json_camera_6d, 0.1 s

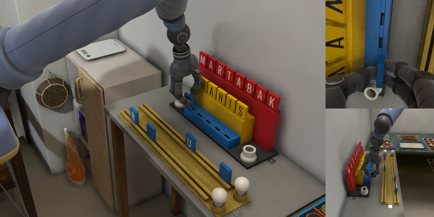R 96 -43 1432, 17 76 62, -83 46 -33, 7, tips 0 -15 176, 15 15 178, -15 14 178. Camera 841, 0 -84 -54
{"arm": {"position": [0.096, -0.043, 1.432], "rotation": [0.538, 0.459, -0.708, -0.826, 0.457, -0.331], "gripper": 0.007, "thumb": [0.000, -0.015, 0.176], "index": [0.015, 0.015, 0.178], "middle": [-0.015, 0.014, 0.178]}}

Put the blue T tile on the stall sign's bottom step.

{"arm": {"position": [0.099, -0.040, 1.436], "rotation": [0.538, 0.458, -0.708, -0.816, 0.494, -0.300], "gripper": 0.000, "thumb": [0.000, -0.007, 0.173], "index": [0.015, 0.008, 0.176], "middle": [-0.015, 0.007, 0.175]}}
